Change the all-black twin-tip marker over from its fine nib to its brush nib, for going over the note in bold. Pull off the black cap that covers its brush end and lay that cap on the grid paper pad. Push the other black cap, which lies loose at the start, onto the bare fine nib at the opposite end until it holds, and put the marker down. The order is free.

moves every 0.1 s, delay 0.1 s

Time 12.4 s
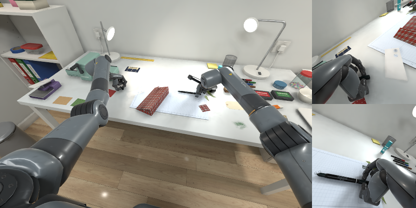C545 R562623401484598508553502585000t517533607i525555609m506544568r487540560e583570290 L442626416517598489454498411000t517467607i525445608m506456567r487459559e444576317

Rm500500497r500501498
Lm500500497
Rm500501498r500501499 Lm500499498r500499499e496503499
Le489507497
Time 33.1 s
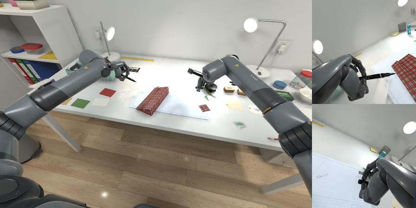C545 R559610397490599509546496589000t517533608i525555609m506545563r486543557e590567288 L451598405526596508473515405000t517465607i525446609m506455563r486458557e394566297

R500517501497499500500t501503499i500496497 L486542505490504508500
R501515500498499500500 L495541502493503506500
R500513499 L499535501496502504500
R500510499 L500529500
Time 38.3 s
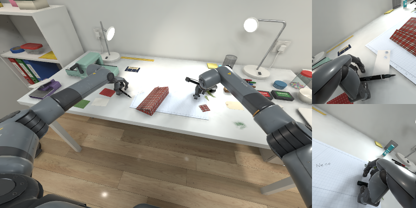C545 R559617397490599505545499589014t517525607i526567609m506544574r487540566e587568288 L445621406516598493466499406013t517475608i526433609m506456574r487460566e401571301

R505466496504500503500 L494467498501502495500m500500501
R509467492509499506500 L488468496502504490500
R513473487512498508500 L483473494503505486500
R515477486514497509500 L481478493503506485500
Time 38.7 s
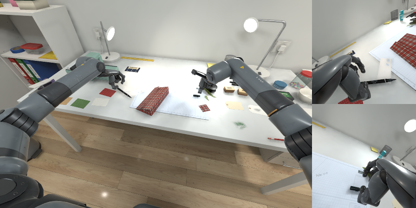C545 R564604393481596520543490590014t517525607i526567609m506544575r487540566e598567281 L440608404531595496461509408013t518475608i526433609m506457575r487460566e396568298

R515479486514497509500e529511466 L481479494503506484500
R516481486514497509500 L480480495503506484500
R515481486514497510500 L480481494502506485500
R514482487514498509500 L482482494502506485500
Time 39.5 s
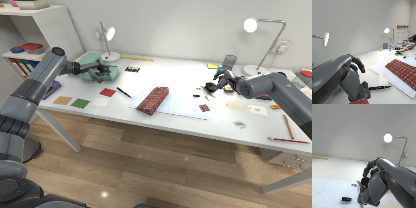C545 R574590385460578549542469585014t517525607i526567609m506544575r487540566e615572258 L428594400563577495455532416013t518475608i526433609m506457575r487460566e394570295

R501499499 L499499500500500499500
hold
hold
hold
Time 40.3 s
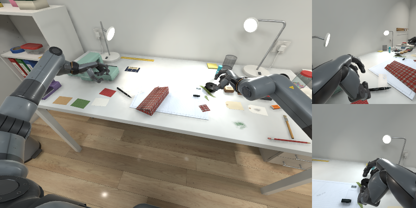C545 R574589385460578549542469585014t517525607i526567609m506544575r487540566e615572257 L428594400563577495455532416013t518475608i526433609m506457575r487460566e395570296

hold
hold
hold
hold
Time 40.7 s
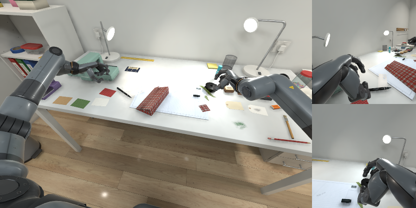C545 R574589385460578549542469585014t517525607i526567609m506544575r487540566e615572257 L428594400563577495455532416013t518475608i526433609m506457575r487460566e395570296

done
